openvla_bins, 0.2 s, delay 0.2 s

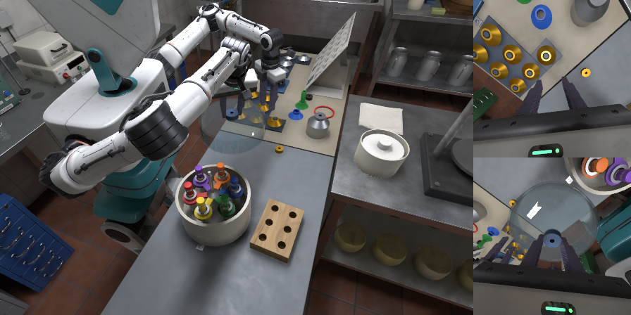R -16 -150 867, -5 40 92, -97 20 -13, 42. L 125 -217 1071, 3 68 73, 53 61 -59, 49. Base. Camera 1654, -4 -68 -73

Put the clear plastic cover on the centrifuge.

119 140 94 127 116 114 60 139 161 122 129 139 139 97 128 128 128
